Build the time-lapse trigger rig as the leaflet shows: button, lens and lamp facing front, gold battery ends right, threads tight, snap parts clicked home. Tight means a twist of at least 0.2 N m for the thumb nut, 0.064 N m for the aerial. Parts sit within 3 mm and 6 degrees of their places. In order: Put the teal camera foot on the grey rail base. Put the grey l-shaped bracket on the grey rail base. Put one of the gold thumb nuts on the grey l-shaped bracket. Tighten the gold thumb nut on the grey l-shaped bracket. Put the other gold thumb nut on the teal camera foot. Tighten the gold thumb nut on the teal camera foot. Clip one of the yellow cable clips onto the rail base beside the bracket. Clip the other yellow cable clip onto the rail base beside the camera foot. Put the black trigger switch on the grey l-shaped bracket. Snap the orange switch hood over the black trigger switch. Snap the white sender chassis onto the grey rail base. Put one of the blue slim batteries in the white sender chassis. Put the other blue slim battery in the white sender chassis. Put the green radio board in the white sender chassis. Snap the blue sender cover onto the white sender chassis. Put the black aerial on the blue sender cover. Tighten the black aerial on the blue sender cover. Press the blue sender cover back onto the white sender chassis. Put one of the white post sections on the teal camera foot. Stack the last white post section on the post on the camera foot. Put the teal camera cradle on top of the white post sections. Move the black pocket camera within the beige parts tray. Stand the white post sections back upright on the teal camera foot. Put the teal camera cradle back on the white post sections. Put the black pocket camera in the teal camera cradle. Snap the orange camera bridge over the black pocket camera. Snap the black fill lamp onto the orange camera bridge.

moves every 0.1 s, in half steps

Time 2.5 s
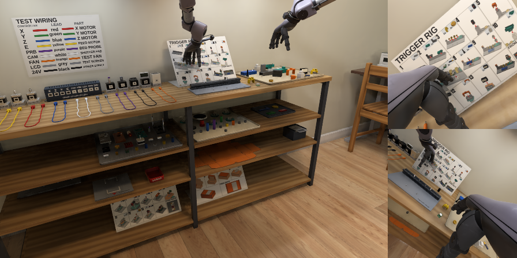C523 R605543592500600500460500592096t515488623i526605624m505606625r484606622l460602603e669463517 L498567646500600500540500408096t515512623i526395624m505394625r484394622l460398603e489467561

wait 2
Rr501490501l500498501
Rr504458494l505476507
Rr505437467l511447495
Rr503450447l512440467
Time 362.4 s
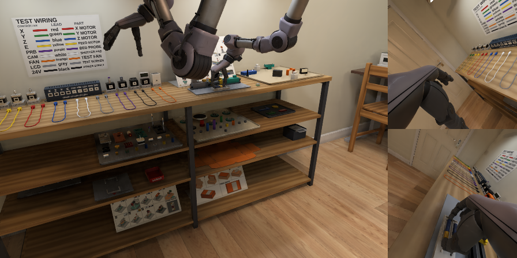C523 R528591608498600499402497481028t515516624i523574625m505544567r488541559l472539553e594530549 L432528497475597493597525505096t515512623i526395624m505394625r484394622l460398603e494532437

R500474500t500499500i500501500
R500480500i500502500m500500501r500500501l500500501
Ri500503500m500500504r500499504l500499503
Rm500500505r500499505l500499504
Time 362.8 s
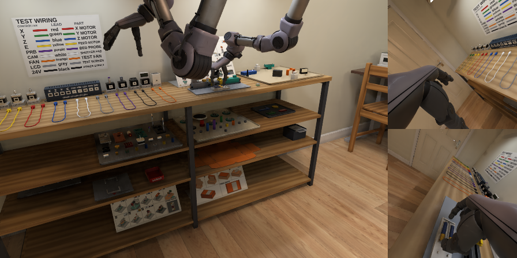C523 R528588608498600499402497481030t515515624i523576625m505543569r489541562l473539555e595530548 L432528497475597493597525505096t515512623i526395624m505394625r484394622l460398603e493532437

Rm500500505r500499505l500499504
R502498501t500502500i500498500m500500504l500499504
R516488505501504498500t500505500i500495500r500500502
R533480512501508498500
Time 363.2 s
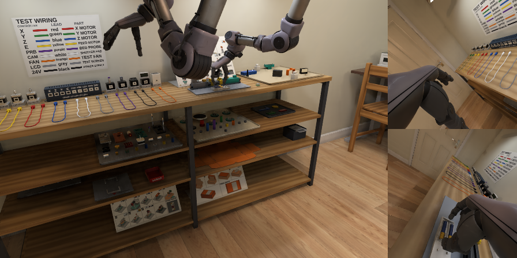C523 R529587608498600499402498482027t515517624i523575625m505543574r489540566l473538560e596531548 L432528497475597493597525505096t515512623i526395624m505394625r484394622l460398603e493532437

R564484522500516500500t500504500i500496500
R590494534499522502500t500504500i500497500
R604500539499524502500t499500500i500499500
R605500540500524500500t500508499i499492499m500500499r500500499l500500499
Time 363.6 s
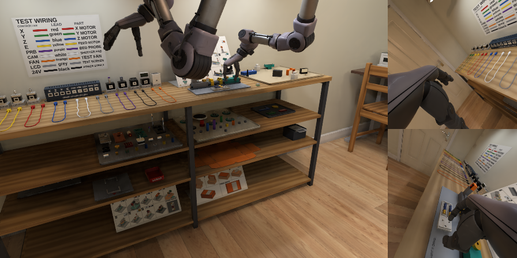C523 R549585616498600500400498498021t515521624i523570625m505543574r489540566l473538560e613530550 L432528497476597493597525505096t515512623i526395624m505394625r484394622l460398603e493532437

R608500539502524501500t500501500i500499500m500500501r500499500
R608500539502526501500t500502500i500498500m500500501r500499500
R608500539500526500500t500498501i500503501m500500501r500500501
R606500538500526500500l500500501
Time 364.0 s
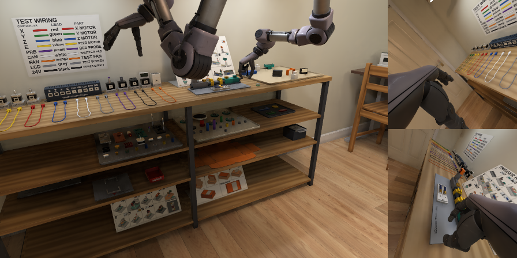C523 R572585624498600501401497517018t515523624i522568626m505543575r489540566l473538559e635524553 L432528497476597493597525505096t515512623i526395624m505394625r484394622l460398603e493532437

R602500537499524502500i500502500m500500499
R594504535499522502500
R565518525500514500500
R536530511501508498500
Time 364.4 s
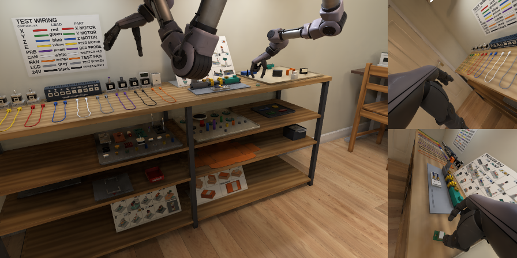C523 R589587630497600501405497530019t515523625i523570626m505543574r489540567l473538560e649515556 L432528498476597493597525505096t515512623i526395624m505394625r484394622l460398603e493532437

R511524502
hold
hold
hold
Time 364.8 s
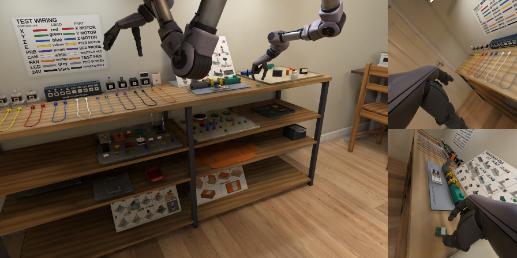C523 R589589630497600501405497531019t515523625i523570626m505543574r489540567l473538560e648516556 L432528497475597493597525505096t515512623i526395624m505394625r484394622l460398603e493532437

R497518501500498500500
R496534502500494500500
R496536500
R498530499
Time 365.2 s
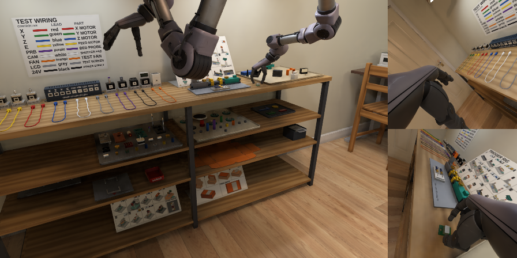C523 R589595631497600501404497528019t515523625i523570626m505543574r489540567l473538560e644519556 L432528497475597493597525505096t515512623i526395624m505394625r484394622l460398603e494532437

R501518498
R500506500
hold
R500502500
Rt500503499i500499500
R500502500499504502500t500507500i500495500
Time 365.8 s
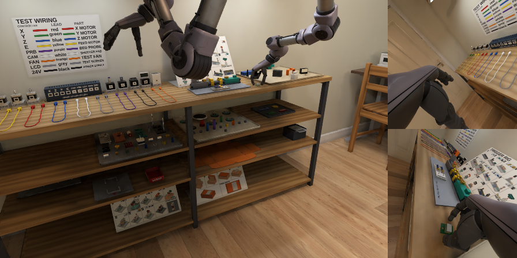C523 R589597631498600501404497529018t516524624i522569626m505543574r489540567l473538560e642520556 L432528497475597493597525505096t515512623i526395624m505394625r484394622l460398603e494532437

R500500500499506502500t499510500i499492500
Rt500512500i499490500
Rt500504500i500495500
Rt501506498i500494498m500500499r500500498l500500499
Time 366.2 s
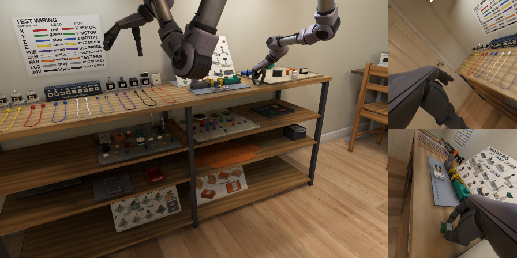C523 R589596631497600500405497531005t515532625i522561626m505543574r489540566l473538560e642520555 L432528497475597493597525505096t515512623i526395624m505394625r484394622l460398603e494532437

Rt501510497i499491497m500500497r500500497l500500497
Rt501512496i499489496r500500497
R500498500m500500497r500500497l500500497
R498482499i499489496m500500497r500500497l500500498
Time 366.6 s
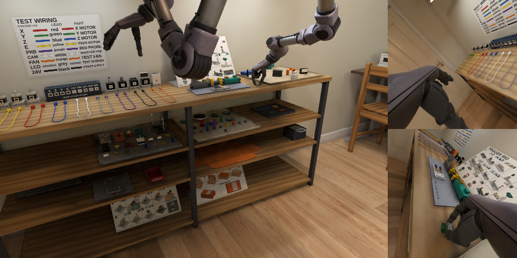C523 R589596630497600500405497531003t514534624i522560625m505544570r489540562l473538556e643520555 L432528497475597493597525505096t515512623i526395624m505394625r484394622l460398603e493532437

R494466498m500500497r500500497l500500498
R472466491500496500500m500500497r500500497l500500498
R444476483502490501500
R418484473502486501500t503510497m500500497r500501497l500501498
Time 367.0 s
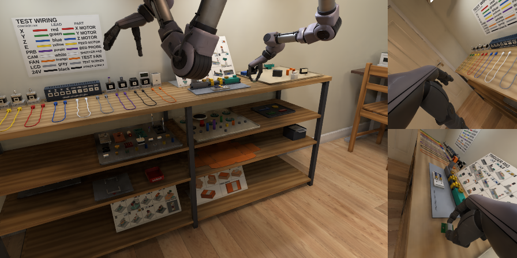C523 R581590628497600501404496526003t514534624i522560625m505544567r489540559l473538554e643520554 L432528497475597493597525506096t515512623i526395624m505394625r484394622l460398603e494532437

R405488470500484500500
R399490468500482500500m500500497r500501498l500501498
R399490468500482500500
R400492466500482500500m500501498r500501499l500501498
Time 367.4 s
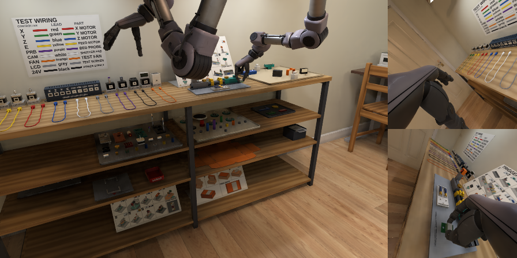C523 R560588621497600501401496514003t514534624i522560625m505544564r488541557l473539552e628527551 L432528497475597493597525506096t515512623i526395624m505394625r484394622l460398603e494532437

R400492466499482502500
R404490469499484502500
R415492473500486500500
R443506482502490501500
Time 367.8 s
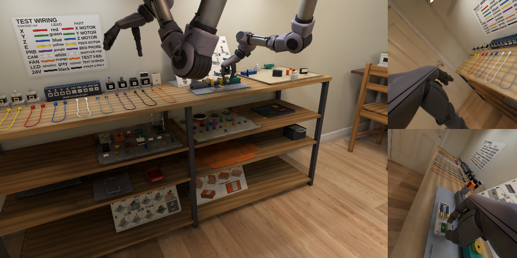C523 R540586615496600500400496502004t514534624i522560625m505545563r488542556l472539551e610531549 L432528497475597493597525505096t515512623i526395624m505394625r484394622l460398603e494532437

R467518488502494501500
R489516495
hold
hold
hold
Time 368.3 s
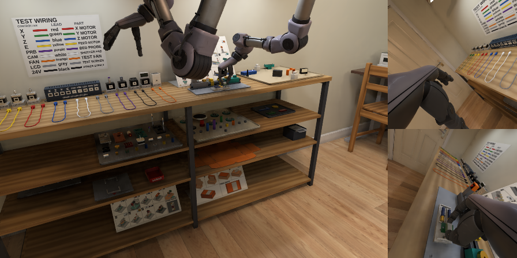C523 R538589614495600501400495501004t514534624i522560625m505545563r488542556l472539551e606532548 L432528497475597493597525505096t515512623i526395624m505394625r484394622l460398603e494532437

R502502501494500501500
R503506502492500502500
R502506504
R500506500
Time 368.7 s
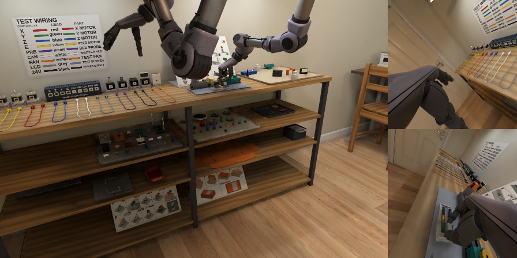C523 R538590614495600497400495501004t514534624i522560625m505545563r488542556l472539551e606531550 L432528498475597493597525505096t515512623i526395624m505394625r484394622l460398603e493532437

R500508500
R500508500
R500504500
hold
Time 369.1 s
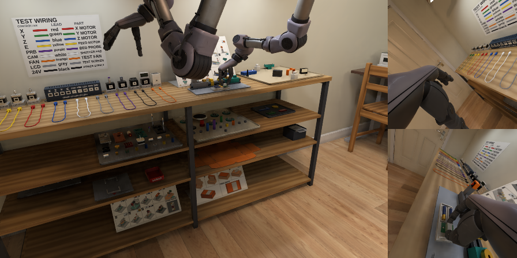C523 R538591614495600497400495501004t514534624i522560625m505545563r488542556l472539551e605531550 L432528497475597493597525505096t515512623i526395624m505394625r484394622l460398603e494532437

hold
hold
R502504501
R502506501
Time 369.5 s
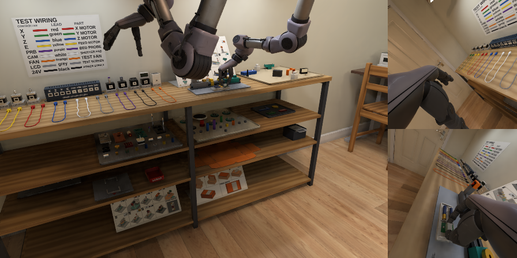C523 R538592614495600497400495501004t514534624i522560625m505545563r488542556l472539551e605531550 L432528497475597493597525505096t515512623i526395624m505394625r484394622l460398603e494532437

hold
R500502500
hold
hold
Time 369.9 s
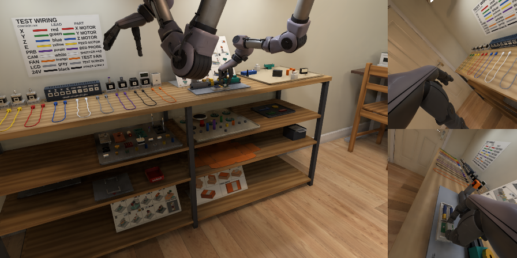C523 R538592614495600497400495501003t515534624i522560625m505545563r488542556l472539551e605531550 L432528497475597493597525505096t515512623i526395624m505394625r484394622l460398603e493532437

R501492498
R501482498
R502484501
hold
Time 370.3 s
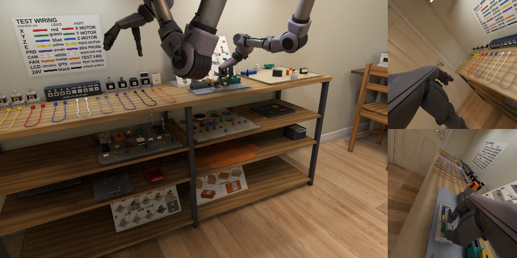C523 R538589614495600497400495501004t514534624i522560625m505545563r488542556l472539551e606531549 L432528497475597493597525505096t515512623i526395624m505394625r484394622l460398603e493532437

hold
hold
R497502501500498500500
R496504500501496498500
R496504500
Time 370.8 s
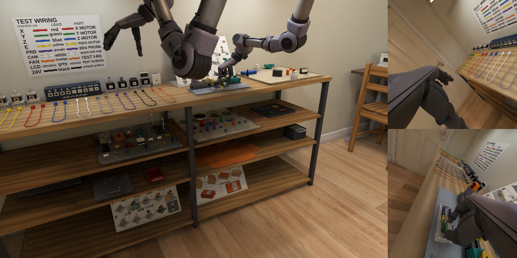C523 R538590614495600498400495499004t514534624i522560625m505545563r488542556l472539551e605531550 L432528497475597493597525505096t515512623i526395624m505394625r484394622l460398603e493532437

R498506499
R501508498
R500508500
hold
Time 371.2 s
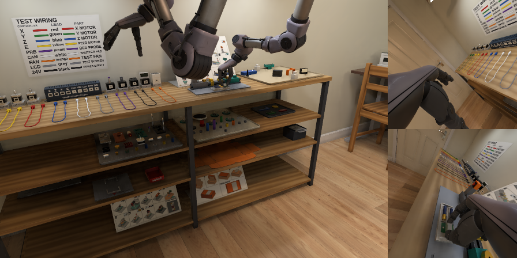C523 R538591614496600497400496499004t514534624i522560625m505545563r488542556l472539551e604531550 L432528497475597493597525505096t515512623i526395624m505394625r484394622l460398603e493532437

hold
hold
R501504498
R501506498
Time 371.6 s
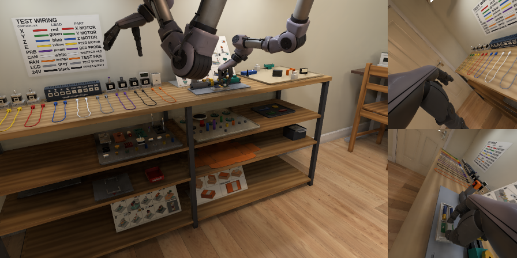C523 R538592614495600498400495499004t514534624i522560625m505545563r488542556l472539551e604531550 L432528497475597493597525505096t515512623i526395624m505394625r484394622l460398603e493532437

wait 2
R500500500t502508498i499491497r500501500l500501500
Rt501503499i500497499
Rt500499500i500501500r500499500l500499500
Rr500499500l500499500
R500500500t500499500i500501500
